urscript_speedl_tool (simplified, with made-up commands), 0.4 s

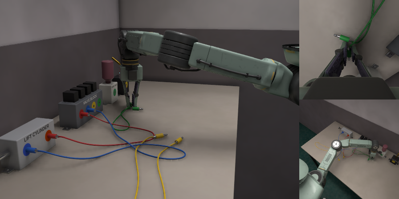R -73 356 1199, 0 100 0, -97 0 -23, 12. Base. Camera 380, 0 28 96, 100 0 0

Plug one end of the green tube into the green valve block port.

speedl(in_tool([0.052, 0.017, -0.126, 0.00, 0.00, -0.66]), a=5)
rq_move(255)
set_base([0.000, 0.000, 0.000])
